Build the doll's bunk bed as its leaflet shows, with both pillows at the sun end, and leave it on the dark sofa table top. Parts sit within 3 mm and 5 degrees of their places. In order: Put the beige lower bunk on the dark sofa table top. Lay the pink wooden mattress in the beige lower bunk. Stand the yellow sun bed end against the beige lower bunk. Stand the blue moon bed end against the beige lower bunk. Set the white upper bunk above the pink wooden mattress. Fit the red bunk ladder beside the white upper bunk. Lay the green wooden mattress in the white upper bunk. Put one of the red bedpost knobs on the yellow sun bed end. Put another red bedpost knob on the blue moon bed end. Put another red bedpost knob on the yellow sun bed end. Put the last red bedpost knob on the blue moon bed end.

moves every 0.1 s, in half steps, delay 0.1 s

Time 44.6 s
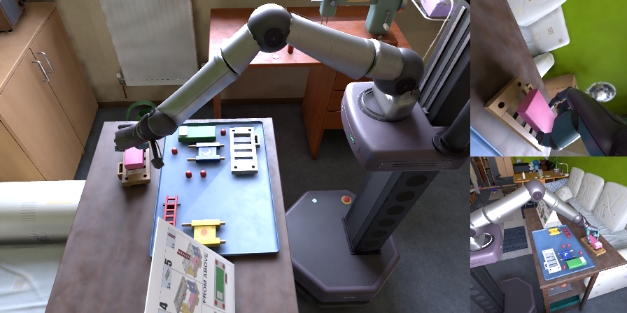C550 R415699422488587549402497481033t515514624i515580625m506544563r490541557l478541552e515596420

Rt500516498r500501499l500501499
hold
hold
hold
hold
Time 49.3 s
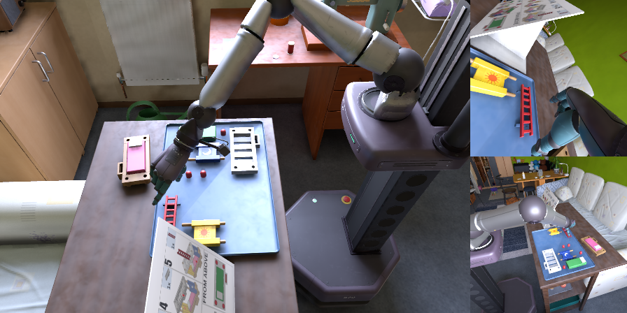C550 R449697380471595492460481411065t515492624i515600626m506544574r490540566l479539559e523599461

R568502411515442447500e468480355
R561502415512444446500e468512370
R555506424508450451500e467542394
R545514441505460458500
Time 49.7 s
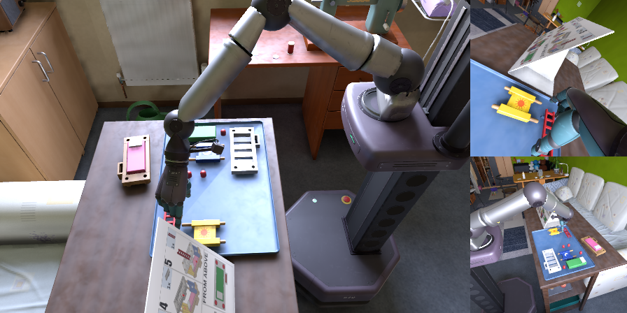C550 R461698365503600495488496401065t515492624i515600626m506544574r490540566l479539559e517594439

R532524459503472472500
R520524477500484483500
R510516491
hold
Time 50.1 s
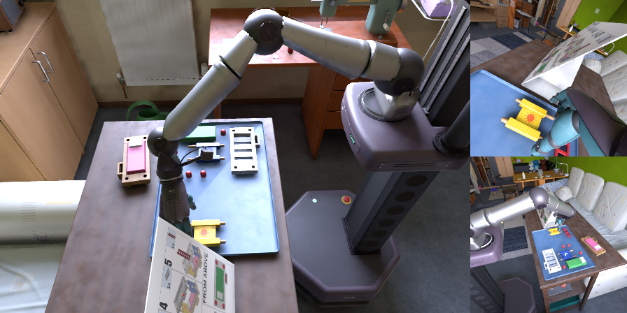C550 R467701358520598499504498400065t515492624i515600626m506544574r490540566l479539559e513603427

hold
hold
R507524500t500505500i500498500
R510548500
R512560499t500504500
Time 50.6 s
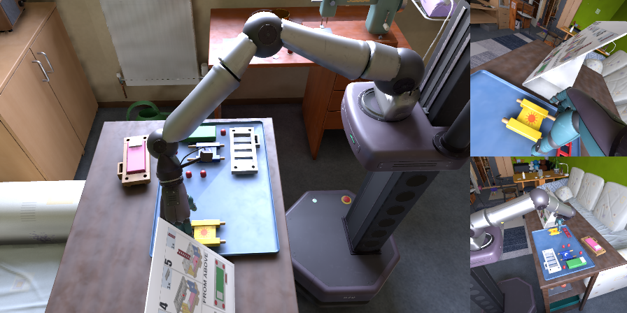C550 R467703357521598499504498400063t515494625i515599626m506544574r490540566l479539559e512604427

R510552500t500504500i500502499
R508530502t500504500
Rt500504500i500506498
R504502502t500504500i500509498
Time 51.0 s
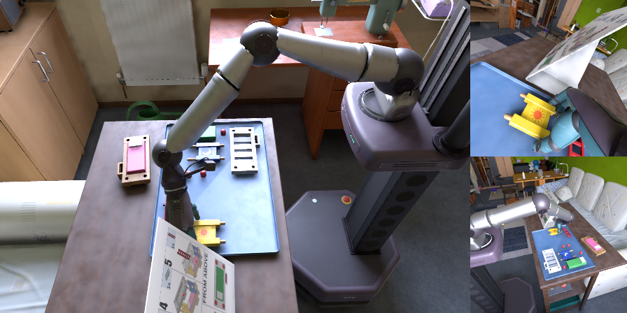C550 R469712357521598499504498400054t515500625i515593627m506544574r490540566l479539559e511610426

Rt500504500
Rt500504500
Rt500504500
Rt500504500
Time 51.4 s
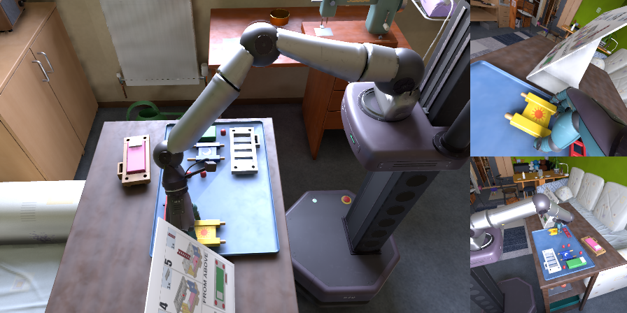C550 R469712357521598499504498400054t515503625i515601625m506544574r490540566l479539559e511610426

Rt500504500
Rt499504500
Rt499504500
Rt499504500
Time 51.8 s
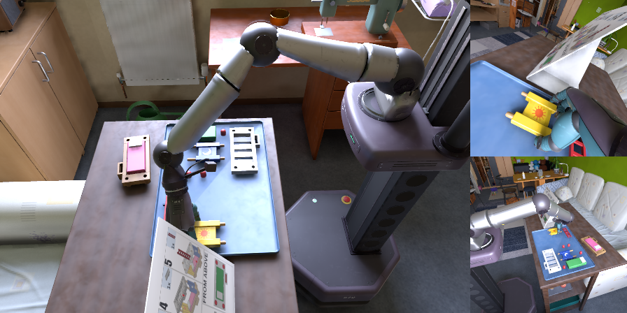C550 R469712357521598499504498400052t515506624i515601625m506544574r490540566l479539559e511610426

Rt500503500i500498501
Rt500510500i500489503m500500498r500500498l500501499
R501500502t501519499i501480503m500500497r500500497l500500497
Rt501523497i501477502m500500497
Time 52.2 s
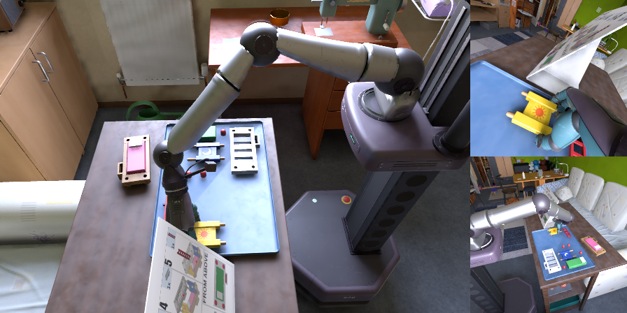C550 R469712357521598499504498400046t515509625i515597626m506544573r490540565l479539559e511610426

Rt501523497m500500497r500500497l501500497
Rt501524496m500500497r500500497
Rt501524497m500500497l501501498
R501482502t501523497m500500497r500500497l500500498
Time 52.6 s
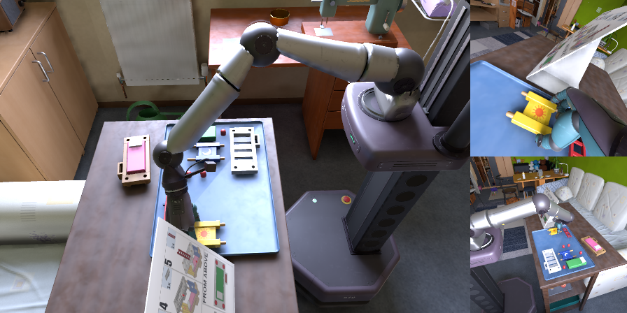C550 R469712357521598499504498400044t515510624i515594627m506544569r490540561l479539555e511610426

R502456503
R492430517497508509500t501524497m500500497r500501497l500500498
R479414541494520523500
R467418566494532541500m500500497l500501498
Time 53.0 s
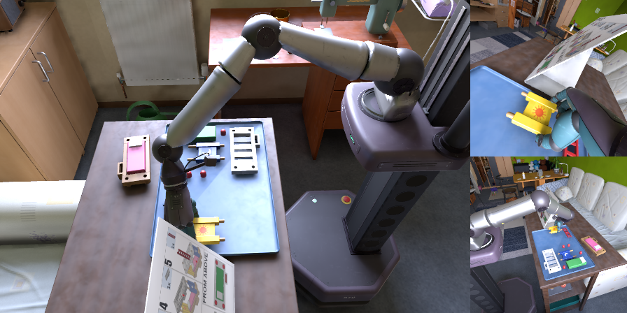C550 R468705358518598498502498400044t515510624i515594627m506544566r490540558l479539553e512606428

R457428582493542551500
R454442589496546558500t502523497m500501498r499501499l500501499
R449452590499548559500
R449458590504548560500
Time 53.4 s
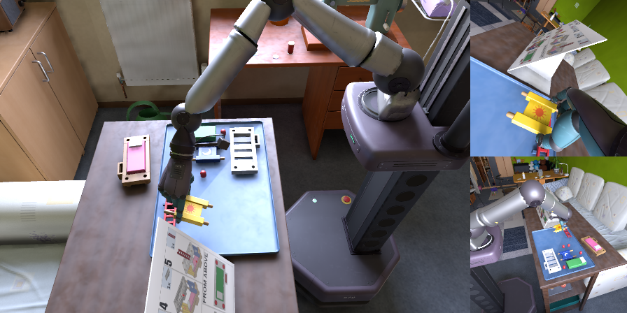C550 R459694371488599494480492402044t515511624i515594627m506544563r490541557l478541551e520590443

R447460589507550560500r500502499l500501499
R447462589513550559500
R444462589518550558500
R441460588524552554500e507480488
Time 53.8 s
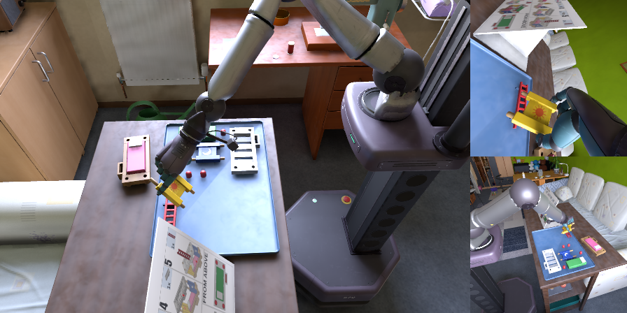C550 R449687386456589507457486411044t515511624i515594627m506545563r490543556l478542550e527585456

R438460590529554550500e497476456
R432458592536556543500e488474429
R430458596542556537500
R423456598545558530500
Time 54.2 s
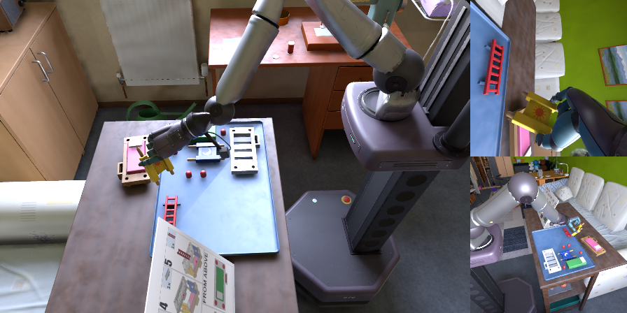C550 R438680403440571537435485425044t515511624i515594627m506545563r490543556l478542550e527582452

R420454600547560526500e471508404
R418454601548560521500e467526411
R418454601551560514500e461546420
R418468601550560510500e454572428
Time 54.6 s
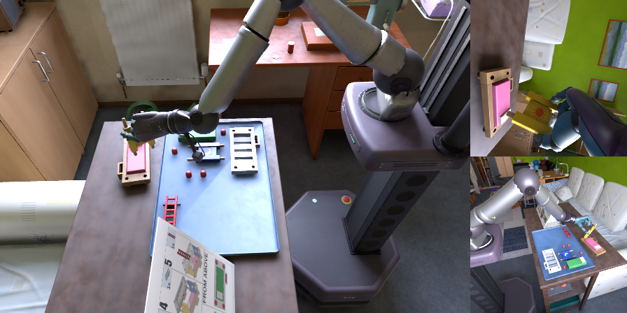C550 R425672422450548572415491448044t515511624i515594627m506545563r490543556l478542550e523582437

R422490596548558506500
R436526577538546503500
R456558554527532501500
R477578527516516502500
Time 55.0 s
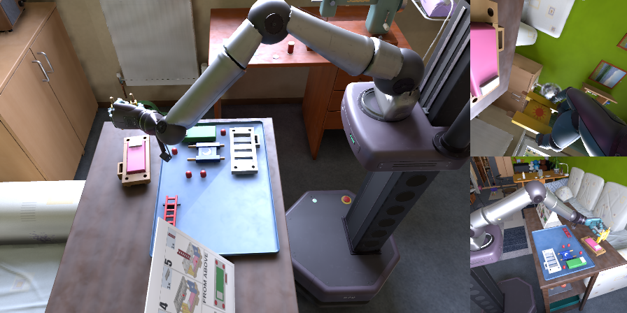C550 R413671438476526594403499475044t515511624i515594627m506545563r490543556l478542550e515595427

R491584511
R497572502
R500556500
R501534502
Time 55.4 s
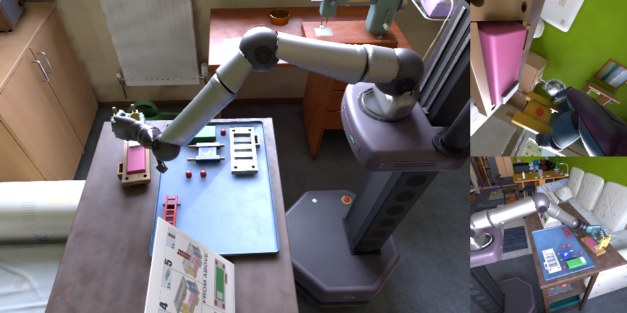C550 R411684440480521596402499480044t515511624i515594627m506545563r490543556l478542550e511610423

hold
hold
hold
R507500503499502503500t503523497i500480501
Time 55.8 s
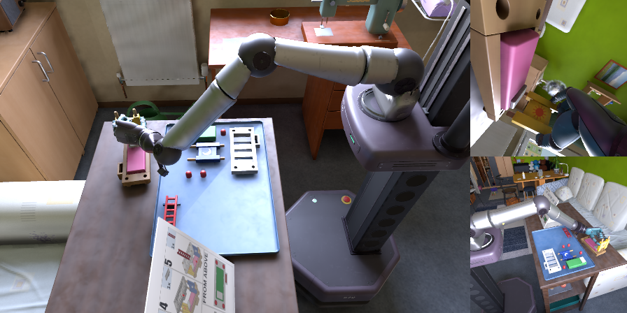C550 R411687440480521596402499479044t515511624i515594627m506545563r490543556l478542550e510614422

R511500502501506504500
R511504502
R508508502
R504514502
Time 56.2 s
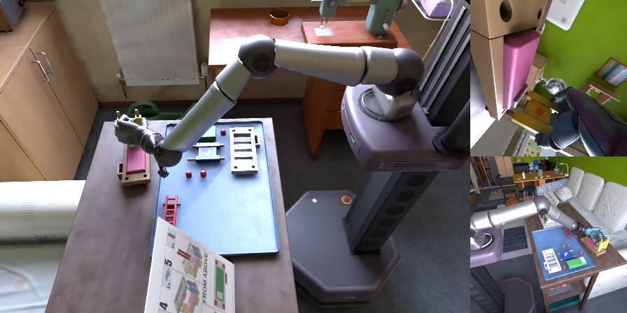C550 R412688440482520596402497482044t517510625i514594626m506545563r490543556l478542550e510615422

R502520503
R501522502
R501522502t500523497
R501518502
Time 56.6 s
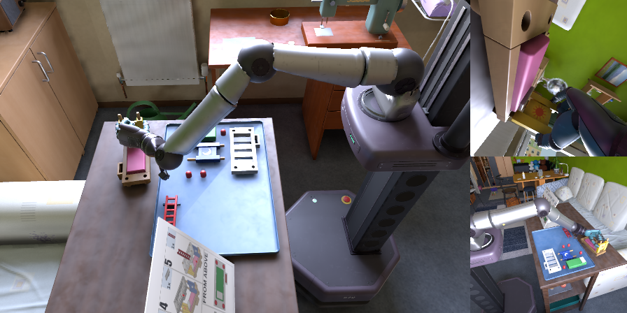C550 R413691440482520596402497482044t516510625i515594626m506545563r490543556l478542550e510617421

R503516501
hold
hold
R502502503
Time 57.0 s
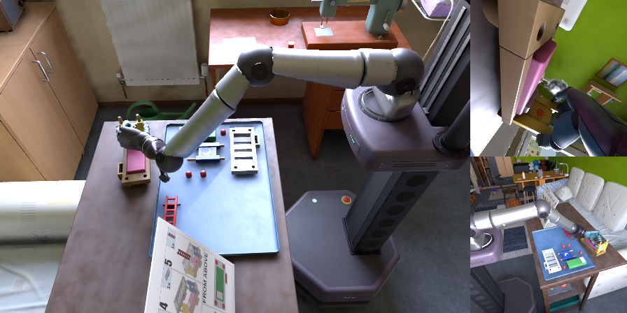C550 R413693440482520596402497482044t514511624i514594626m506545563r490543556l478542550e509620420

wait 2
Rt502512499i501490501
R504500502t501500500i501500500
Rt500498500i500502500
Rt500496500i500503500
R501498502t500484500i500506499m500499503r500499502l500499501
Rt501482499i501507498m500499507r500496504l500499503
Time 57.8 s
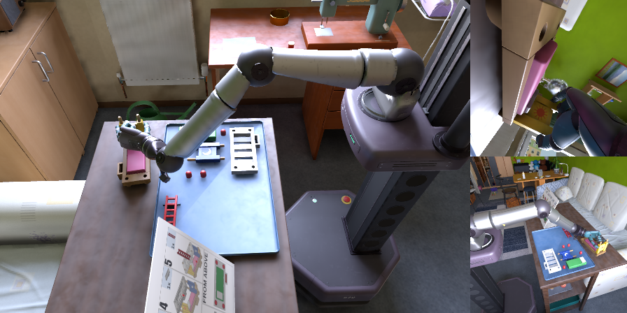C550 R413694440482520596402497482048t514508624i514598626m506545563r490543556l478542550e509620421

Ri501506498m500498507r500499505l501498506
Rt501495499i501504499m500500506r500499503
R504482502i501501500m500500505r500501505l500500502
R504456502i500499500l500500502
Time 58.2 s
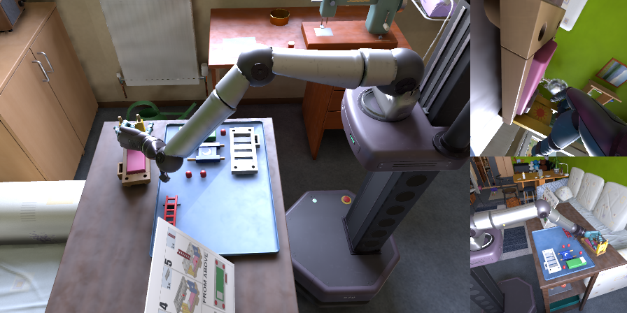C550 R413694440482520596402497482067t515491624i515604624m506543570r490541561l478539556e509620421

R502444503i500498501
R501458502m500500501r500500502
Rl500500502
Rr500499501
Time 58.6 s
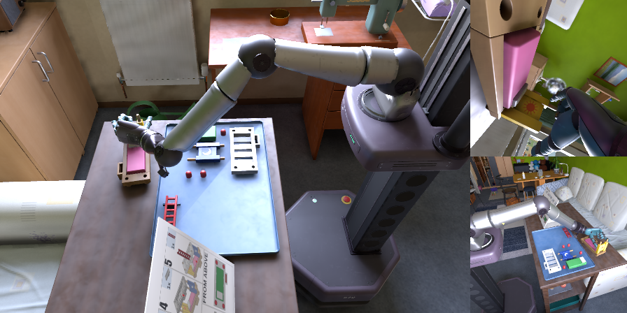C550 R413687441482520596402497482067t515491624i515603625m506543574r490541564l478539557e510614421

R503498501r500499501l501500501
Rl501500501
R503492501t500506501i500494501
R503458501498500501500t500511502i500491502r500500499
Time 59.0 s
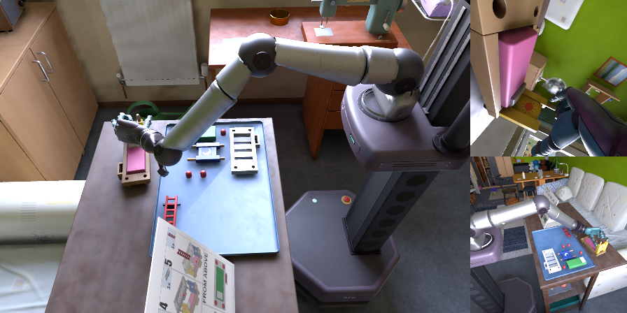C550 R413686440482520596402497482067t515491624i515602625m506543574r490540566l479539559e510614421

R506422501493496497500t500505500i500496500r499500500
R520404501476488490500t500510501i500491501m500500499r500500499l500500499e531382554
R538414499458480480500t500498499i500502499m500500501r500500501l500499500
R550444500444470475500
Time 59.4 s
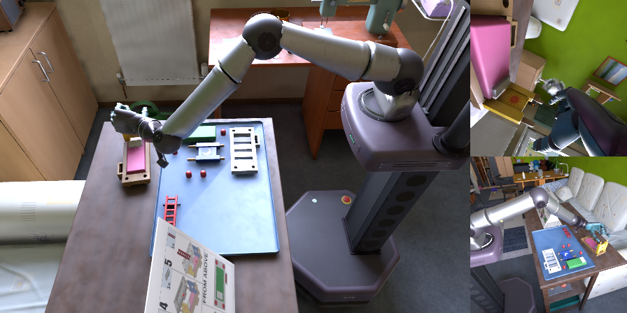C550 R414675440479527594402499478051t515502625i515592626m506543574r490540565l479539559e513603424

R557474498437462475500m500500501
R559500499436456476500i500501500
R561514497436452480500t500499500e569442620
R561524497437448482500e568472633
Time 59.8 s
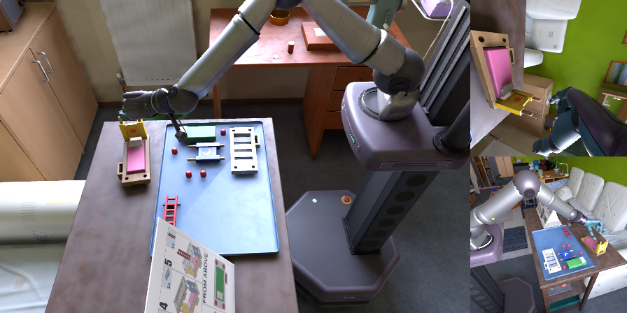C550 R422672439467560573410501457058t515497624i515597625m506543575r490540566l479539560e524582441

R564530498440446483500e564502645
R567534498445442479500e560520636
R568538497450438476500e547526606
R570542496457436469500e524514549
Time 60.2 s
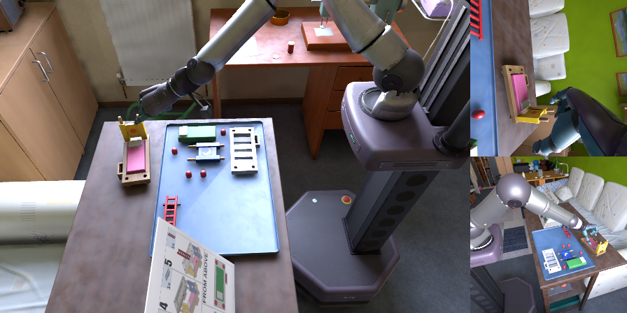C550 R432678437457583537427492433058t515497624i515596626m506543575r490540566l479539560e535580463

R570544493466438460500
R569544492476440451500
R564542488486442444500
R561540490494446437500
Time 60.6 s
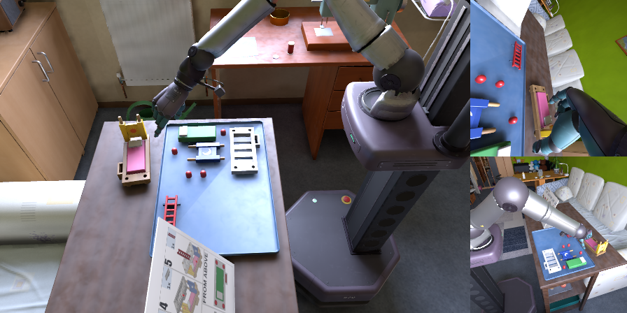C550 R443686434470595506453491412058t515497624i515596626m506543575r490540566l479539560e536581467

R557540491498448433500
R555540492499450431500
R552540491498450433500
R549542491495454438500
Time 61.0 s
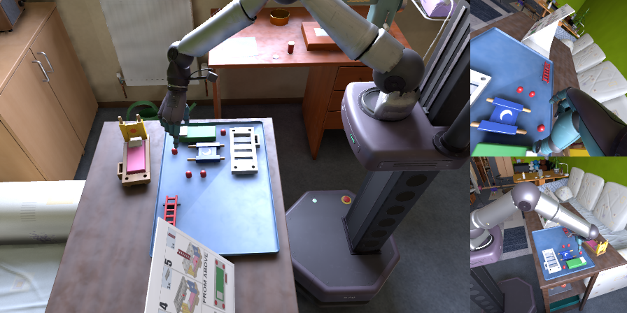C550 R454692432505600500480501402058t515497624i515596626m506543575r490540566l479539560e526588457

R542544491492460445500
R533544495492472460500
R522540497494482473500
R513526498
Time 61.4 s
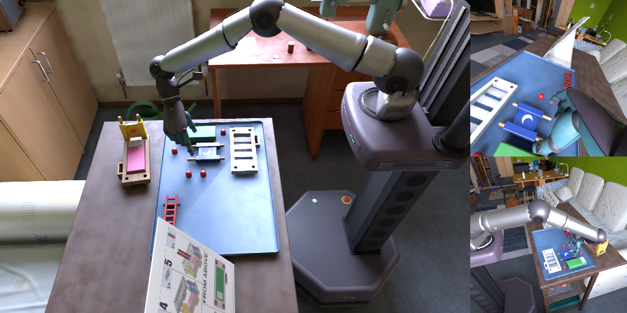C550 R461699430534594500501499400058t515497624i515596626m506543575r490540566l479539560e516606452

R509514499
hold
hold
R502500499
hold
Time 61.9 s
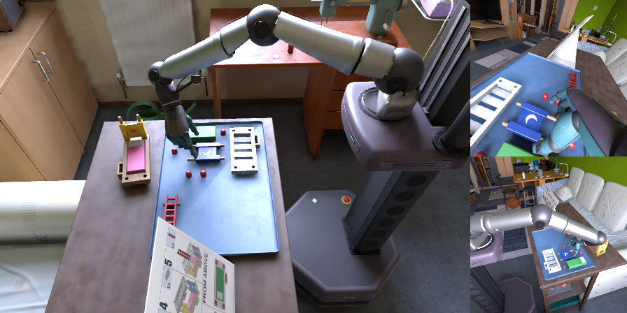C550 R462702430537593500504498400058t515497624i515596626m506543575r490540566l479539560e515612451

R504512499
R512536499
R519552499
R519554499
R514538500
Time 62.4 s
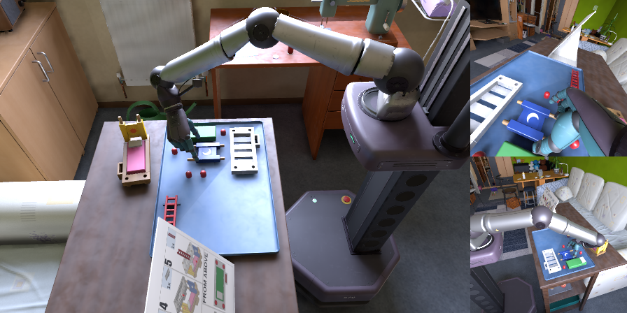C550 R464707430538593500504498400058t515497624i515596626m506543575r490540566l479539560e514614451

hold
R504506499500498500500
R503500501
hold
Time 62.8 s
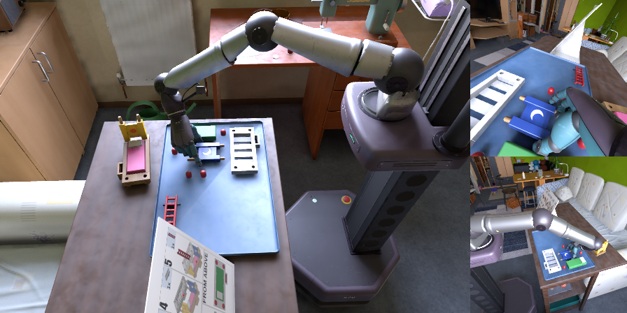C550 R465712430537593500504498400058t515497624i515596626m506543575r490540566l479539560e514617452

hold
Rt500506500i500496500
R502500499
Rt500505500
Rt500505500i500497500
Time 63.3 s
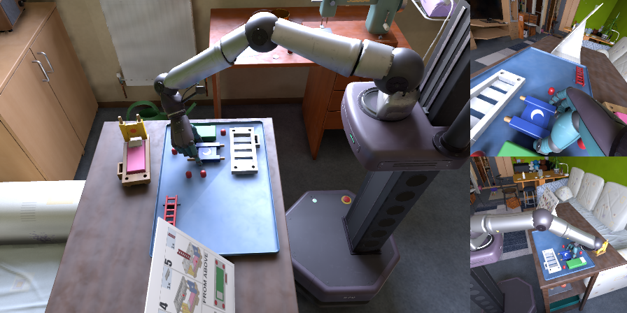C550 R465712430538593500505498400052t515501624i515593626m506543575r490540566l479539560e514617451

R503500501t500506500i500496500
hold
Rm500500499r500500499
Rt500513500i500488500m500500497r500500497l501501498
Rt501522499i501479500
Rt501525498i501477499m500500497r500500497l501501497
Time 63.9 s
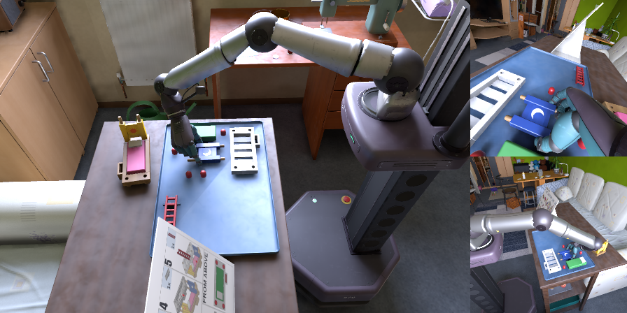C550 R465712430538593500505498400047t515505624i515590625m506543574r490540565l479539559e514617451

R502486499t501526498i502476499m500500497r500500497
R502460499m500500497r500500497l500500498
R498432497499506506500i502476498m500500497r500500497l500500498
R490410492500512514500m500500497r500500497l500500498
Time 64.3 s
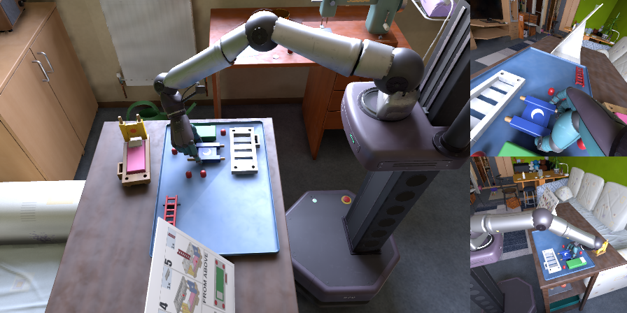C550 R465710430538593500505498400045t515506624i515589626m506543570r490540562l479540556e514615452

R478408486501524526500
R466418475504538541500m500500497r500501497l500501498
R458436466506548552500
R453450462509552557500e557386502
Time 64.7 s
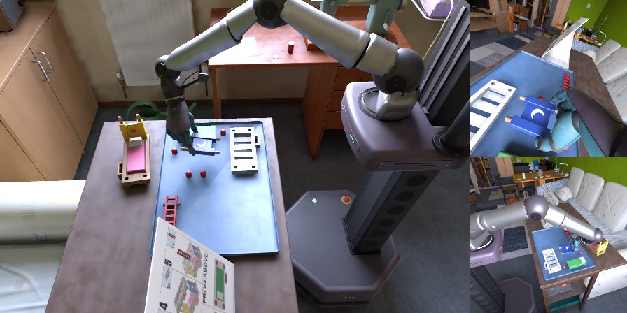C550 R461696427525597497493499400045t515506624i515589626m506543566r490540559l479540554e520598454

R450460459514552556500m500501498r500501499l500501498
R449468460519554557500
R448472458524554556500
R449476457529554553500m500501499r499501499
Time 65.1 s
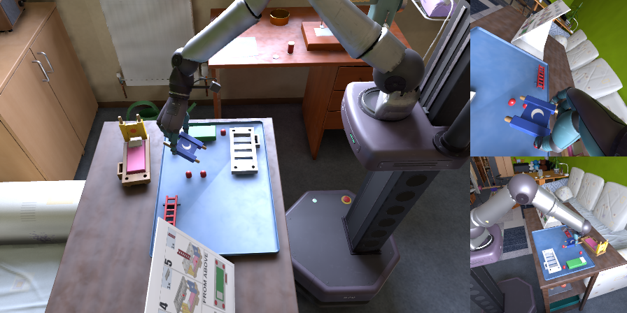C550 R451689421493600501464499407046t515506624i515589626m506544564r490541557l478541551e529581454

R448480455532554551500
R446482452535554549500
R444484453540552545500
R442482450544552543500e471502339
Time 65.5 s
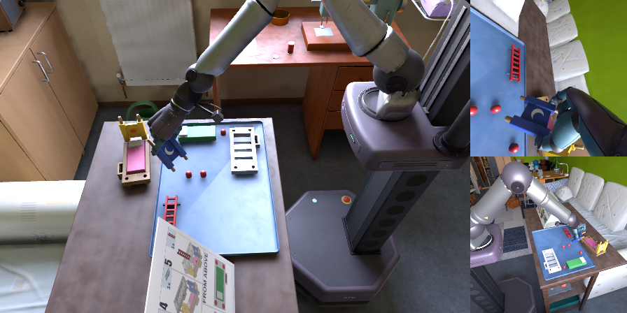C550 R441686415469592525437499422046t515506624i515589626m506545563r490542556l478542551e531574447

R440482451547552541500e469520318
R438482450549554537500e468548321
R439486452553554532500e464578336
R439494452555554528500
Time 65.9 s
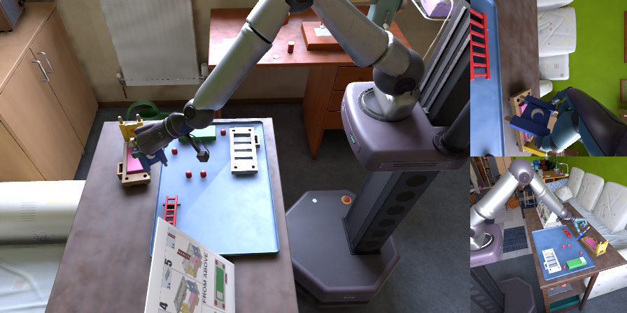C550 R431682408462573556417499445046t515506624i515589626m506545563r490542556l478542551e526576420

R443506454553550522500
R450520459547544516500
R464532469537534511500
R480538482523520506500
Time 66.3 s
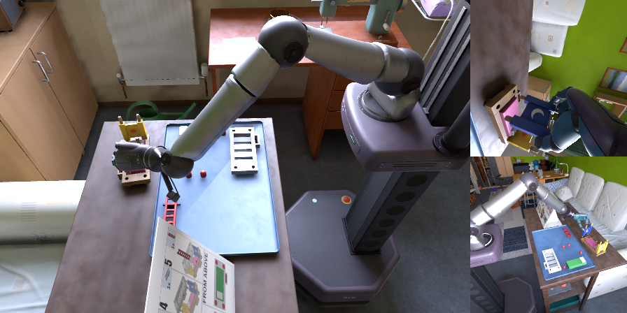C550 R421681402475548584404500471046t515506624i515589626m506545563r490542556l478542551e519595399

R493532493
hold
hold
hold
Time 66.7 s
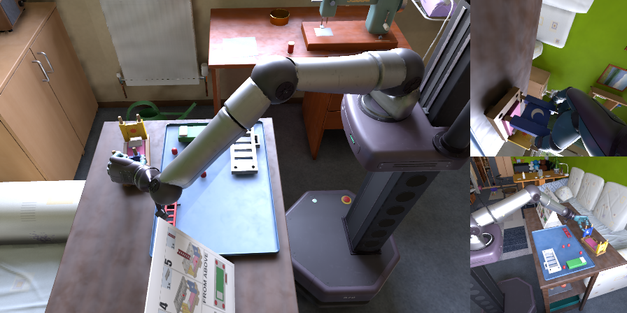C550 R418687400482538591402500480046t515506624i515589626m506545563r490542556l478542551e517609393

hold
R504500502501500504500
R507500503
R507504503501498504500
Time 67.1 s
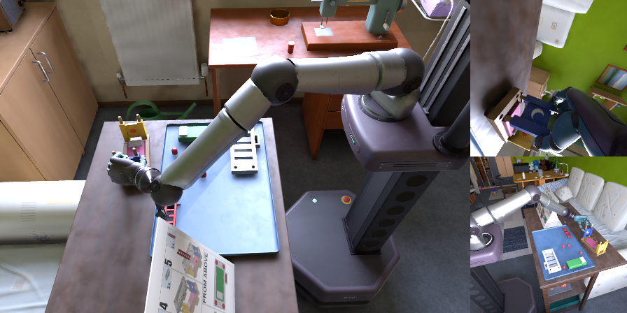C550 R418687400481538591402499480046t515506624i515589626m506545563r490542556l478542551e517610393

R506508501
R504514502t502526497r500501499
R504520502
R502522503
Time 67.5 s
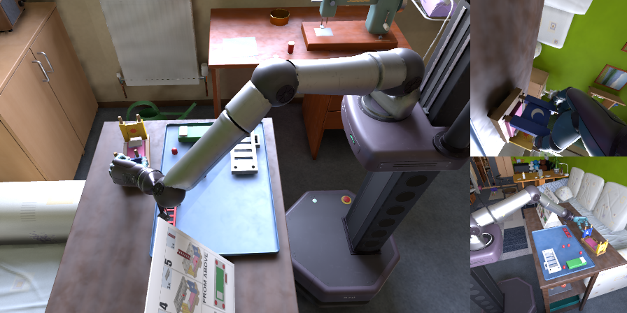C550 R419689400480537591402498479046t515506624i515589626m506545563r490543556l478542551e517610392

R501520502
R501518502
R501514502
R502510503
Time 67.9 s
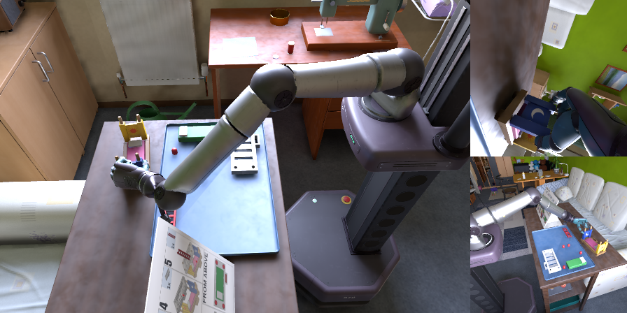C550 R419692400480537591402498479046t515507624i515589626m506545563r490543556l478542551e517613392

hold
hold
Rt504525498
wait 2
R503502501t502513500i501488500
R504500502t500501500i500501500
Rt500498500i500502500
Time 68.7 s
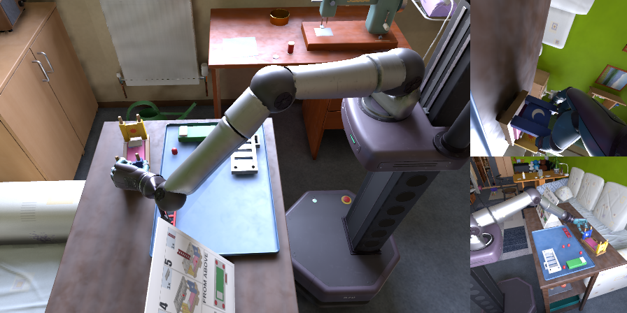C550 R419693400480537591402497479047t513506624i514589625m506545563r490543556l478542551e516614392

Rt500496500i500504500
Rt501488500i500509500m500499503r500499502l500499501
R501496502t501487500i501511499m500499506r500498506l501497503
Ri501507499r500499504l501498505
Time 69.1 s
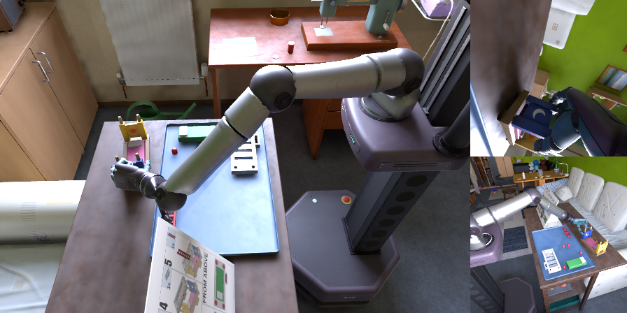C550 R419693400480537591402498479060t514497625i514598625m506545564r490542557l478541551e516614392

Rt501497500m500500506r500497504
R501484502t501496499i500503499m500500505r500499505l500500502
R502460503m500499505l500501503
R502428503498502501500r500501504
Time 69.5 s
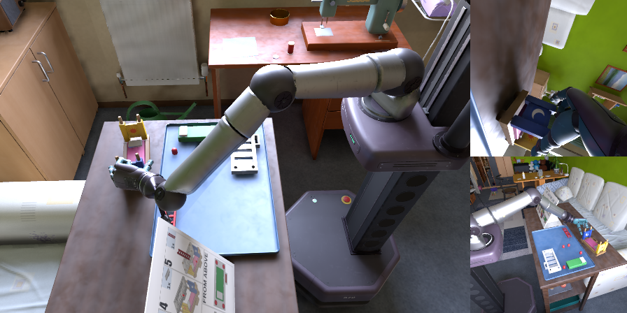C550 R419692400480537591402498479070t515489624i515604624m506544572r490539563l478539556e517614392

R505404504497502502500l500500503
R514398507487504513500
R529410511473508528500
R543432517459512542500l501500501
